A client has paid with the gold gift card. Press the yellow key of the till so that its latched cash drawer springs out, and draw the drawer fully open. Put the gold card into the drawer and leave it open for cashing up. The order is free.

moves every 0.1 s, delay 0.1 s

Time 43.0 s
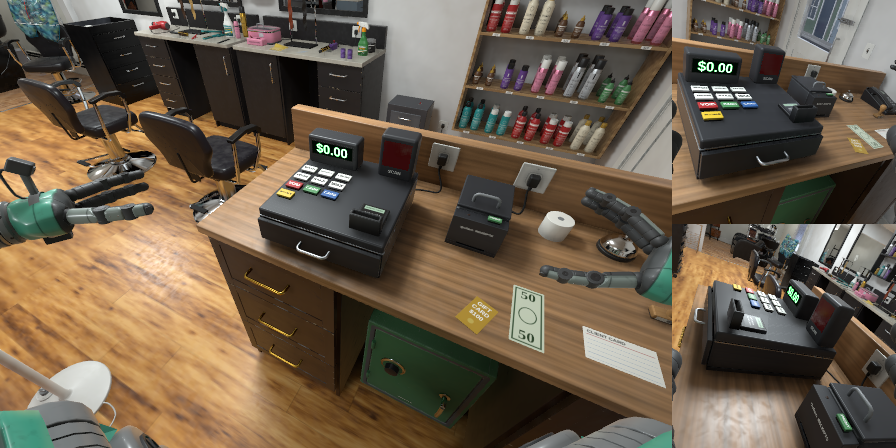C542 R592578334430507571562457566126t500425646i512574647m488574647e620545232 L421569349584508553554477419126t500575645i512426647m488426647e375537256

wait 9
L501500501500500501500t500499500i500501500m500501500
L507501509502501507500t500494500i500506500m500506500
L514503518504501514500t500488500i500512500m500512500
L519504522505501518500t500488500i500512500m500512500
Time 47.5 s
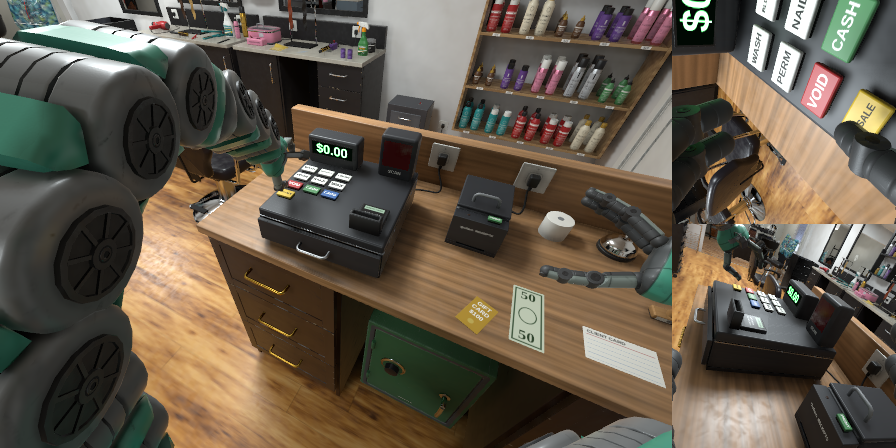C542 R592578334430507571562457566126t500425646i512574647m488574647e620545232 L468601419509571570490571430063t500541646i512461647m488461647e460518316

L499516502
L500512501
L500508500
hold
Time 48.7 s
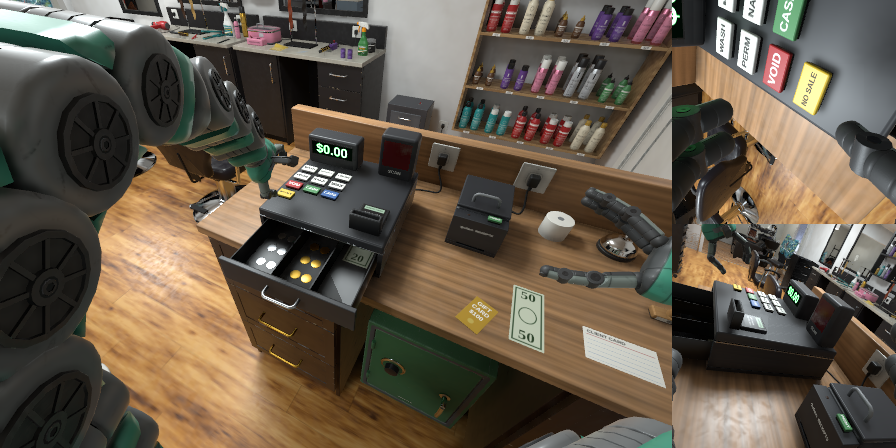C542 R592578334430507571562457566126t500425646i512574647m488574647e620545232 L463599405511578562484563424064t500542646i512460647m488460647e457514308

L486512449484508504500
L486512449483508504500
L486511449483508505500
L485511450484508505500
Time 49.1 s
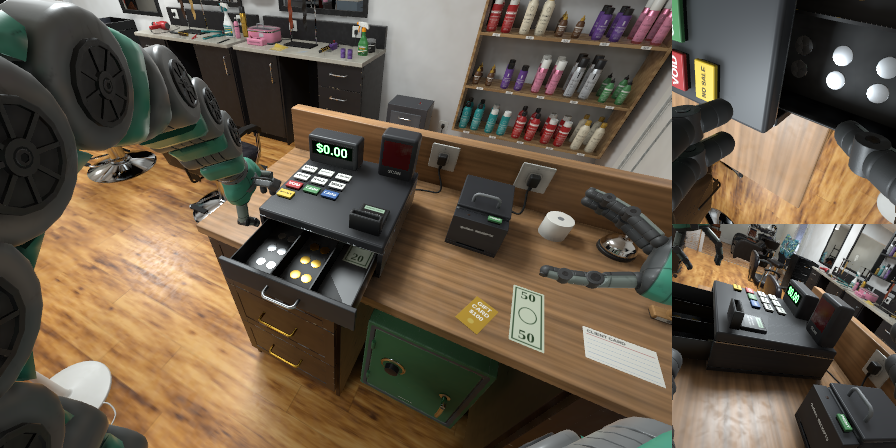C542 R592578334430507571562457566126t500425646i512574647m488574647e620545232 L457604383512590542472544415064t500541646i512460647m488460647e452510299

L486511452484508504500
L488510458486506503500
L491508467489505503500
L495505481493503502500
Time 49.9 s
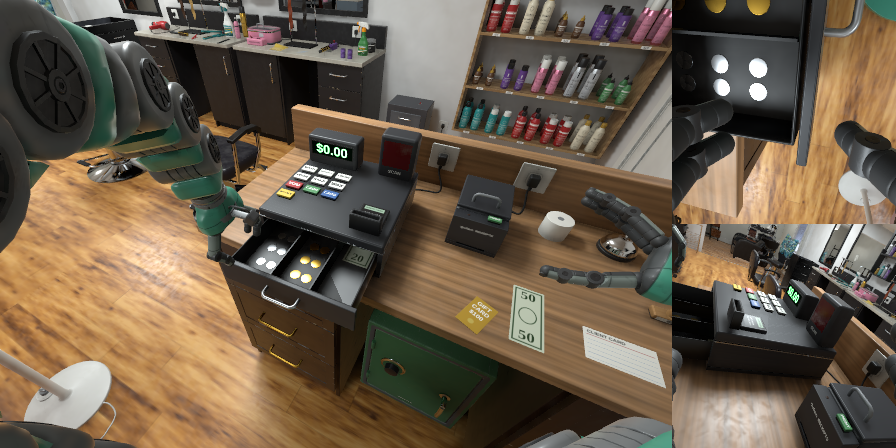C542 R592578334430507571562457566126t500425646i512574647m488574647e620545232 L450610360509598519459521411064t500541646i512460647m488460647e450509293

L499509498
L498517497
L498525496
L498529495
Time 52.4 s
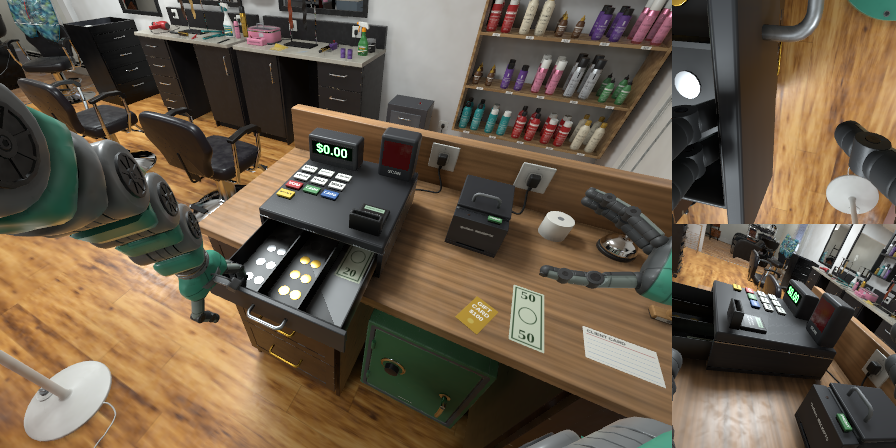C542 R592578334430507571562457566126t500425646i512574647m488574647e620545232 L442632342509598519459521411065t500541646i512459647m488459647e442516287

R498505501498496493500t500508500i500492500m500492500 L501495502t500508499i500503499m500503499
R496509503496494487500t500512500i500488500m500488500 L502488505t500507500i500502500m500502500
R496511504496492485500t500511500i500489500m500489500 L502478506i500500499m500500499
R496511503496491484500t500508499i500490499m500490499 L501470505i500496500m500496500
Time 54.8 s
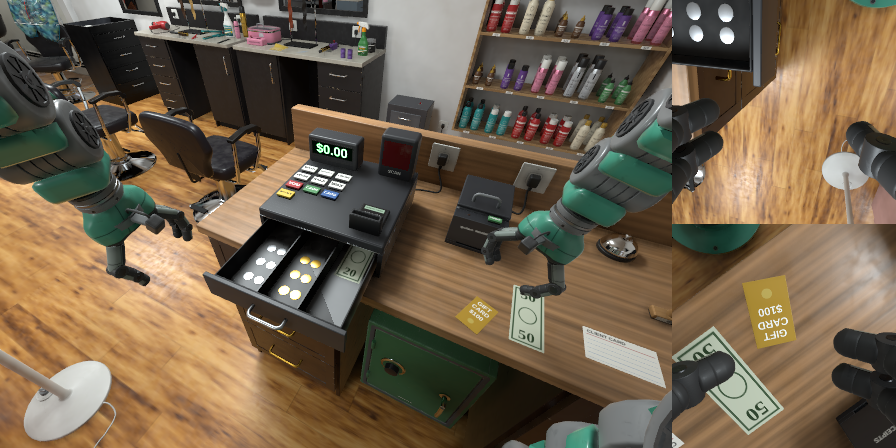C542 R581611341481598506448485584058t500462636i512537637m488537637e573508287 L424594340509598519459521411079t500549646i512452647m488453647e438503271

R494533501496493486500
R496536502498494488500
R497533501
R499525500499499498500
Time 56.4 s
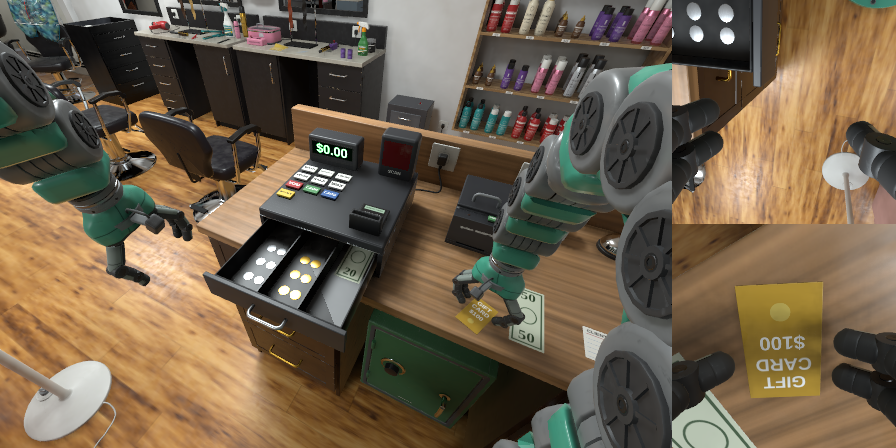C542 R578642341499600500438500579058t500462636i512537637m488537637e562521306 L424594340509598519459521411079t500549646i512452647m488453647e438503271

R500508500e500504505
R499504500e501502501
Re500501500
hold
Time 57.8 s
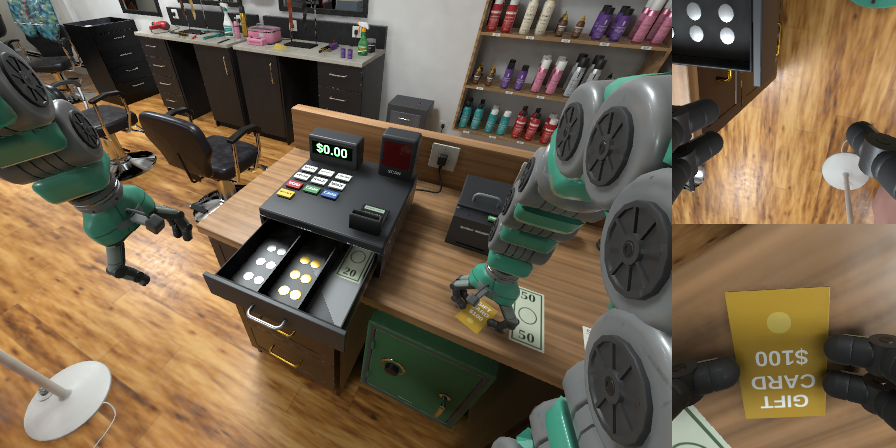C542 R578646341500600500438500579046t500466630i512530631m488530631e562524310 L424594340509598519459521411079t500549646i512452647m488453647e438503271

Rt500504501i500496499m500496499
hold
Rt500505500i500495499m500495499
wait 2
R500500500
R500496500
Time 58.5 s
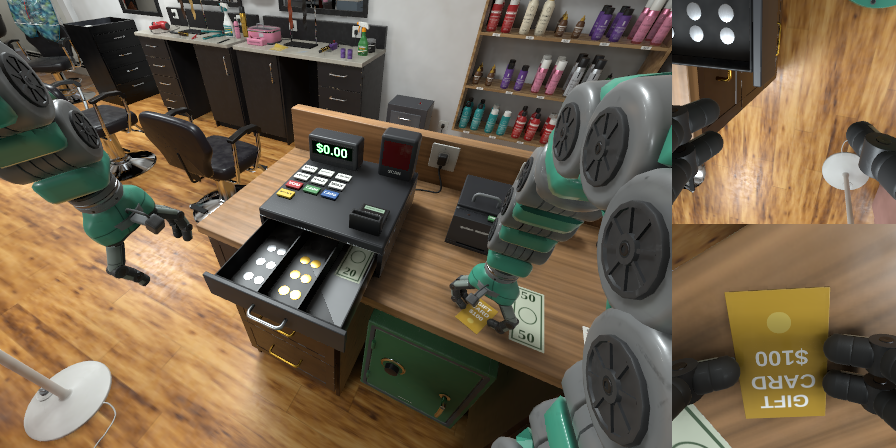C542 R578646341500600500438500579046t500466630i512530631m488530631e562524310 L424594340509598519459521411079t500549646i512452647m488453647e438503271

R500489500
R500481500
R500473500
R499467500500501500500
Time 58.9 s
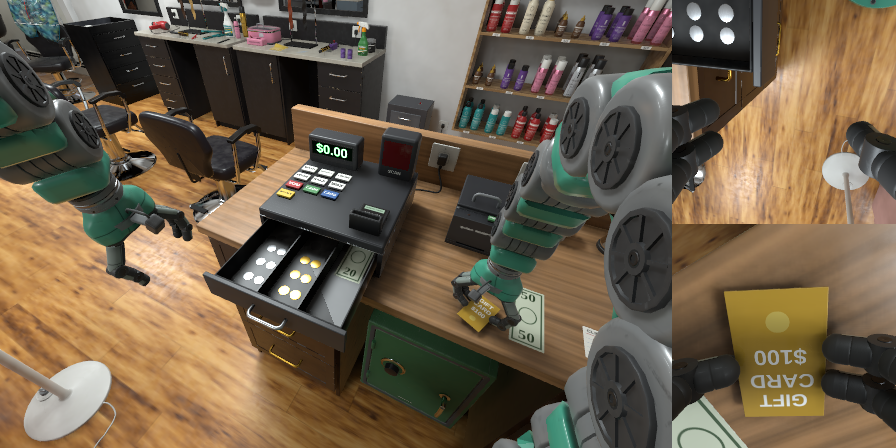C542 R578642341500600500438500579046t500466632i512529631m488529631e561522307 L424594340509598519459521411079t500549646i512452647m488453647e438503271

R495460501500503500500
R488456501499506500500
R476460503499512500500
R467468506500517500500t500506497
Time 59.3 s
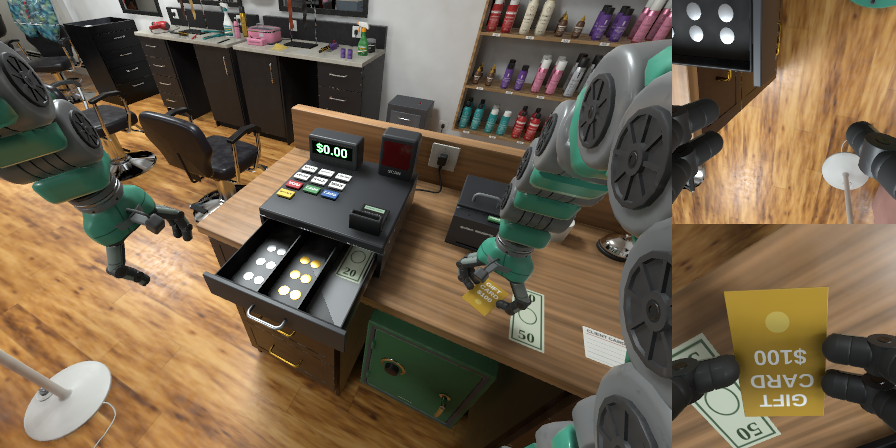C542 R576625341500600500442500581046t500466632i512529631m488529631e554514298 L424594340509598519459521411079t500549646i512452647m488453647e438503271

R462481506500519500500
R460490506499520501500
R460495507500520501500e462508500
R460498507500520501500
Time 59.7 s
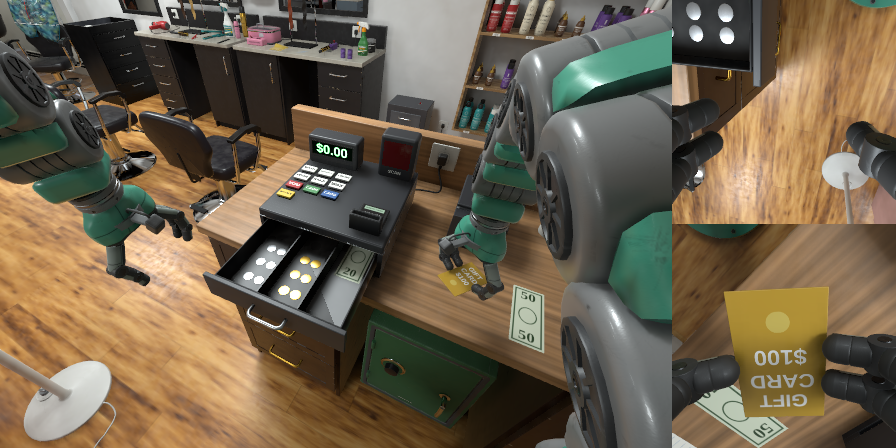C542 R561616344501600500465500594046t500466631i512529631m488529631e538513294 L424594340509598519459521411079t500549646i512452647m488453647e438503271

R459499506500520501500
R458499506500520501500
R456500505500520501500
R454502504500520501500
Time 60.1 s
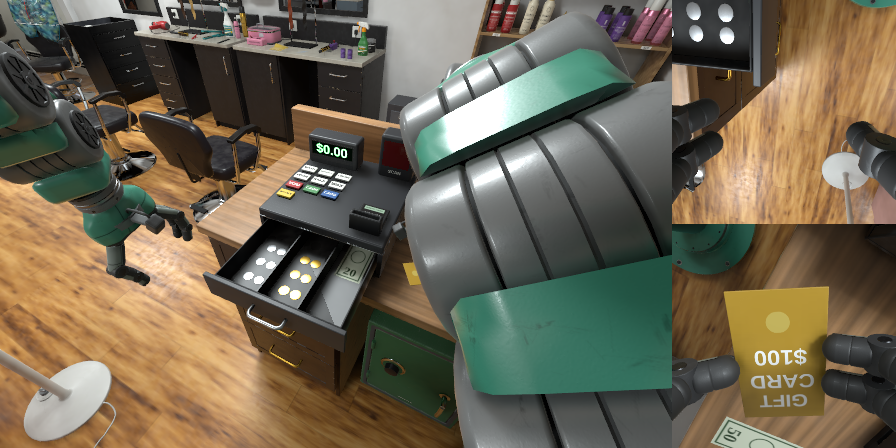C542 R543615347501600501494500600046t500466631i512529631m488529631e522517293 L424594340509598519459521411079t500549646i512452647m488453647e438503271

R451503504500519501500
R447503504500519501500e464518494
R446505503500518501500
R449508502500516501500
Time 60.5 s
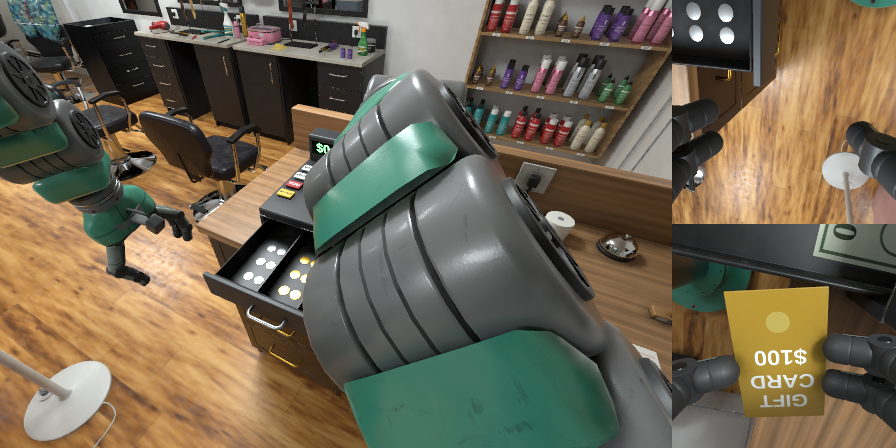C542 R522616348501600500522500598046t500466631i512529631m488529631e507524291 L424594340508598519459521411079t500549646i512452647m488453647e438503271

R457512502500512501500
R466515502500509501500
R477516502500506501500
R487516502
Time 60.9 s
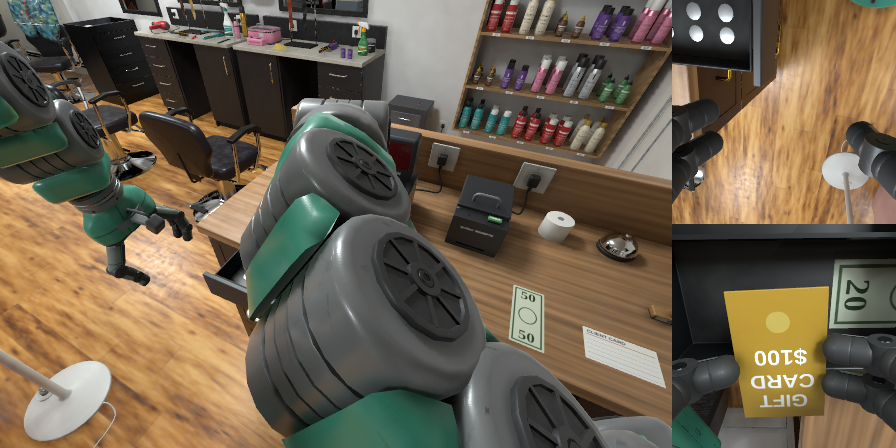C542 R504621349501600500540499592046t500466631i512529631m488529631e496531289 L424594340509598519459521411079t500549646i512452647m488453647e438503271

R495510502
hold
hold
hold
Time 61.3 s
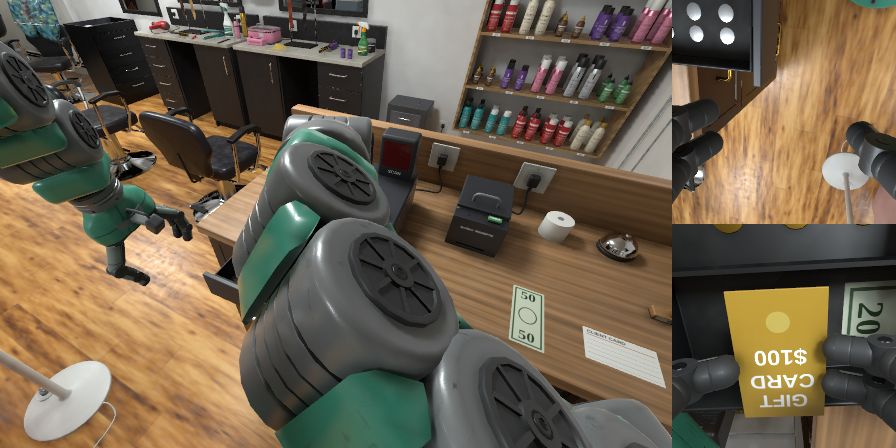C542 R501625350500600500542500591046t500466631i512529631m488529631e495533290 L424594340509598519459521411079t500549646i512452647m488453647e438503271

R499505500500499500500
R498510501500498500500
R499515501500498500500i500497500m500497500
R500518500
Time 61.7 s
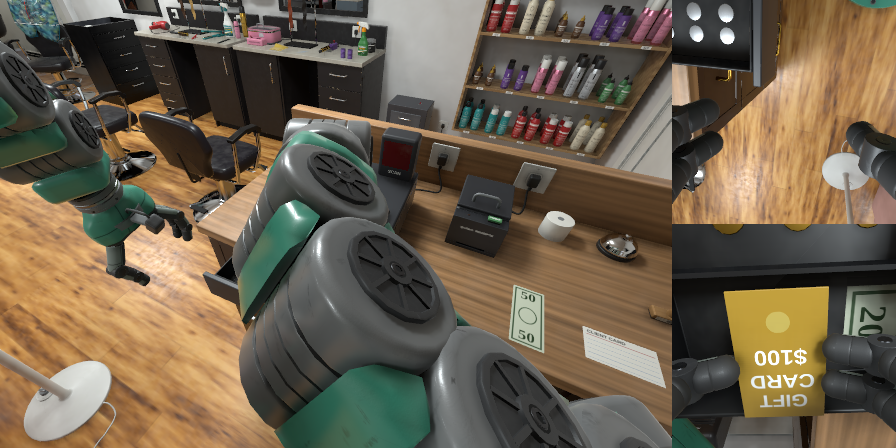C542 R500627350500600500541500591046t500466631i512529631m488529631e494534291 L424594340509598519459521411079t500549646i512452647m488453647e438503271

R500521499
R500522500
R500520500
R500516499
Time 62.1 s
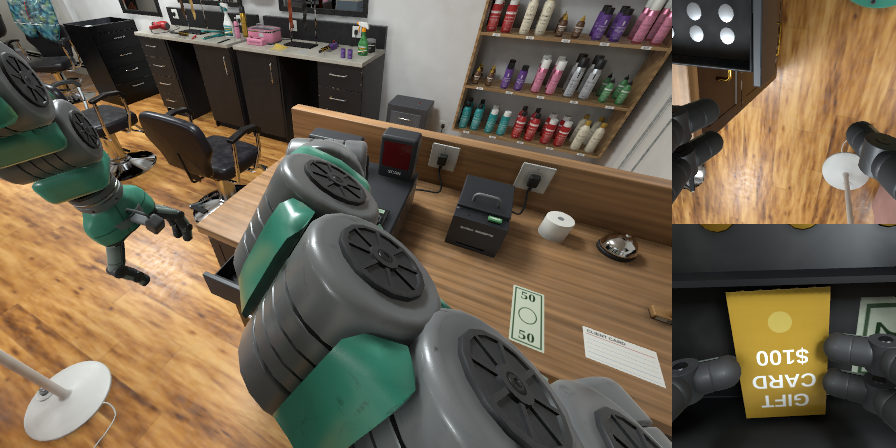C542 R500635350500600500540500592046t500467630i512530632m488530632e493537294 L424594340509598519459521411079t500549646i512452647m488453647e438503271

R500511500
R500508501
hold
hold
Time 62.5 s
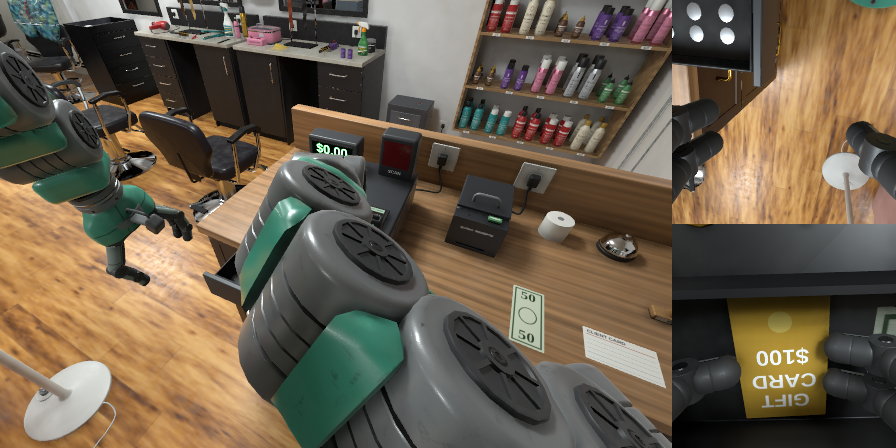C542 R500641350500600500540500592046t500467630i512530632m488530632e493540295 L424594340509598519459521411079t500549646i512452647m488453647e438503271

hold
R500499500t500504499
R500498500t500501500i500499500m500499500
R500496500t500499501i500501501m500501500
R500494500i500502502m500502500
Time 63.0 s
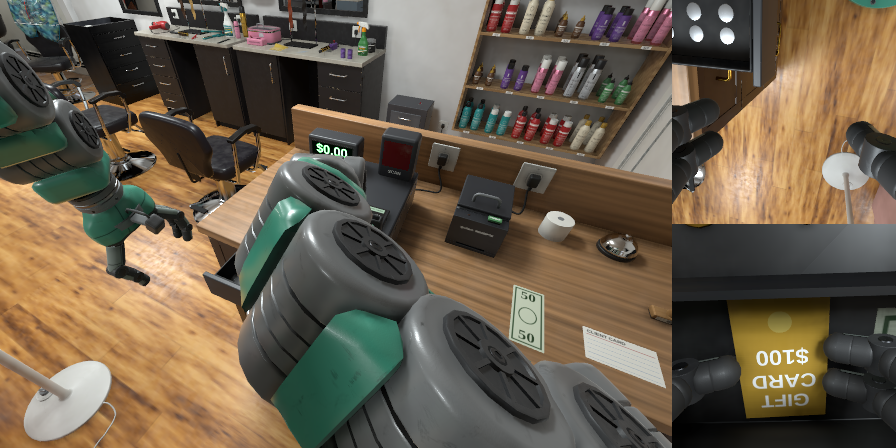C542 R500641350500600500540500592046t500467631i512530632m488530632e493540295 L424594340509598519459521411079t500549646i512452647m488453647e438503271

R500490500t500498503i500503504m500503500
R500486500t500495507i500507509m500507507
R500479500t500490513i500511512m500511513
R500472500t500492510i500508509
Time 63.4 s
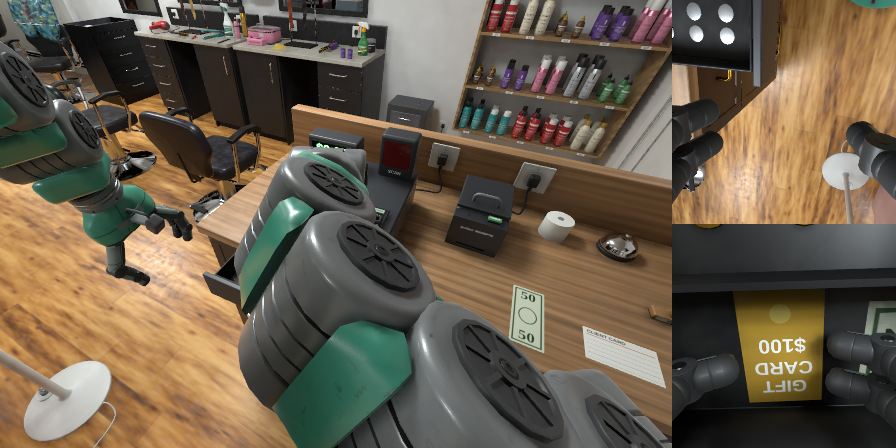C542 R500637350500600500540500592052t500464634i512534637m488533633e493538294 L424594340509598519459521411079t500549646i512452647m488453647e438503271

R501465498i500505504
R503460497t500497502m500501502
R504456492t500499500
R506456489t500500499
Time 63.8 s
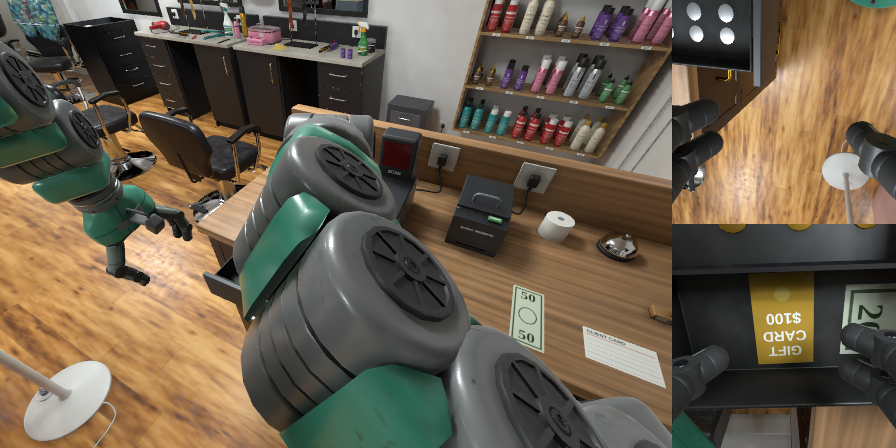C542 R501622349500600500540500592070t500456645i512542645m488543645e496531289 L424594340509598519459521411079t500549646i512452647m488453647e438503271

R509461484
R509467484
R508473485
R507480488
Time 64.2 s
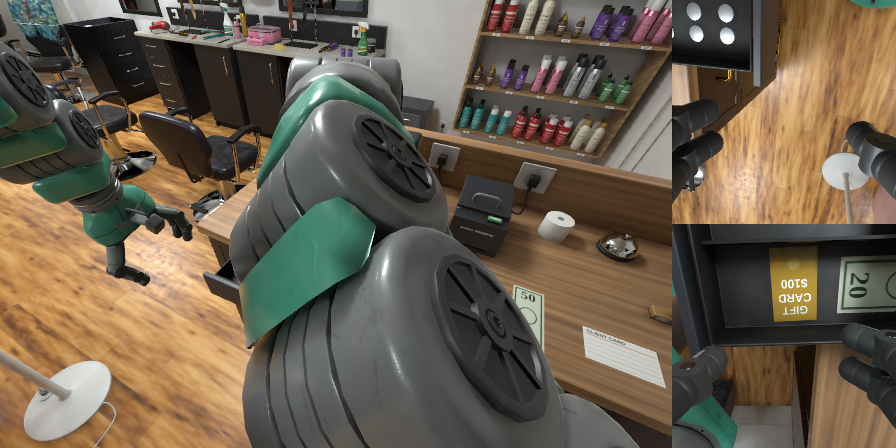C542 R504605343500600501540499592070t500456644i512543645m488543645e499523281 L424594340509598519459521411079t500549646i512452647m488453647e437503271

R504489493e500497494
hold
R500500500
hold
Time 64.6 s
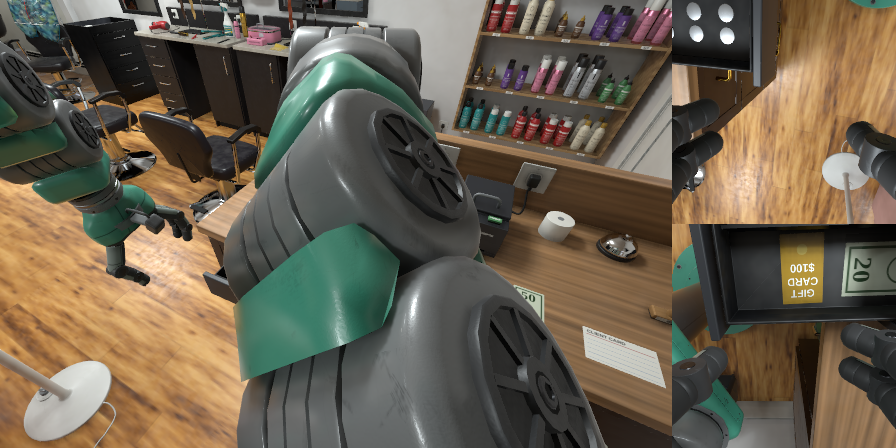C542 R505600340500600501540499592070t500456644i512543645m488543645e500521277 L424594340509598519459521411079t500549646i512452647m488453647e438503271

hold
hold
hold
hold
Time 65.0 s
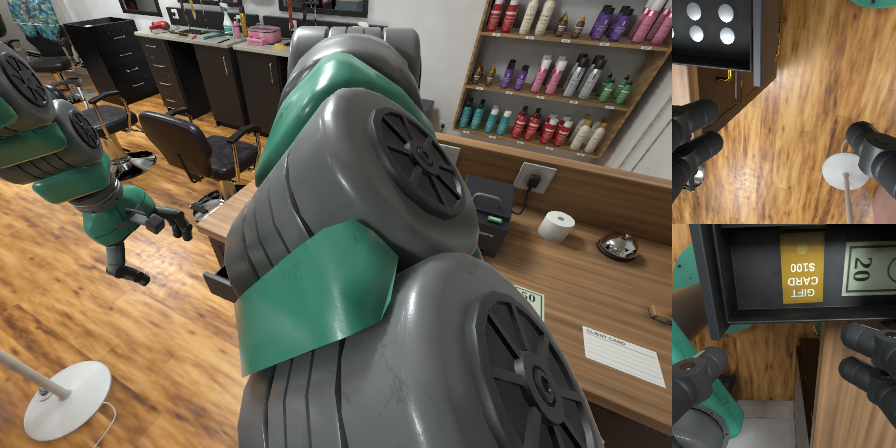C542 R506600340500600500540500592070t500456644i512543645m488543645e500521278 L424594340509598519459521411079t500549646i512452647m488453647e438503271

hold
hold
hold
hold
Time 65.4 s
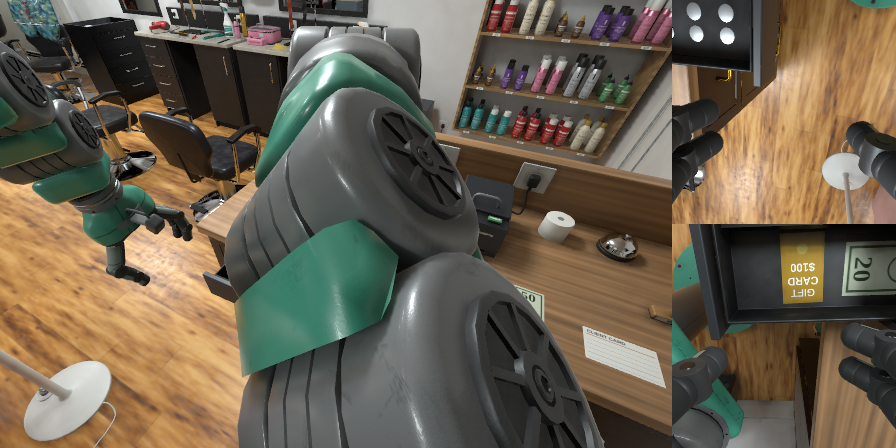C542 R506600340500600500540500592070t500456644i512543645m488543645e500521278 L424594340509598519459521411079t500549646i512452647m488453647e438503271

done
